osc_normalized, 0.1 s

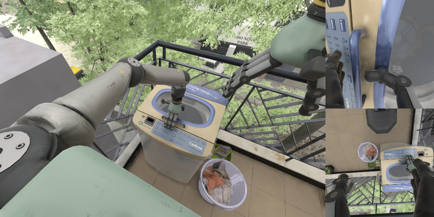R 407 -64 1402, 0 0 -100, 0 100 0, 126, tips 0 -75 145, 23 74 147, 0 74 147, -23 74 147. L 602 209 894, -12 -1 -99, 99 0 -12, 48, tips 0 -15 118, 23 -81 144, 0 -81 144, -23 -81 144. Camera 124 36 1607, 56 30 -77, 47 -88 0

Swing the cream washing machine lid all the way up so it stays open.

[-0.001, 0.002, 0.000, 0.000, 0.000, 0.000, -1.00, 0.000, 0.000, 0.000, 0.000, 0.000, 0.000, 0.000, 0.000, 0.000, 0.000, 0.000, 0.000, -0.058, 0.002, -0.005, 0.000, 0.000, 0.000, 0.23, 0.000, 0.000, 0.000, 0.000, 0.000, 0.000, 0.000, 0.000, 0.000, 0.000, 0.000, 0.000]
